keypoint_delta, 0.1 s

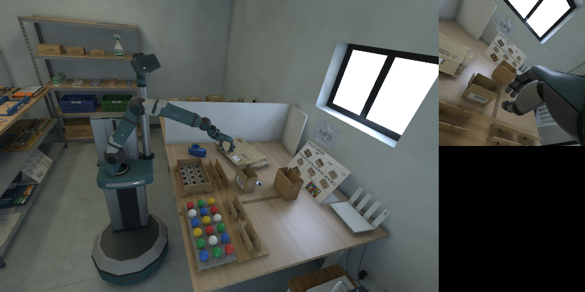R 115 680 1105, 19 98 3, 98 -19 9, 18, tips 15 30 124, 24 63 125, 6 63 125. Base. Camera 1761, 5 51 86, 100 -10 0

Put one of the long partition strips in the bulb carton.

R505548531485502497494504502t500500500i500500500m500500500 B500500500
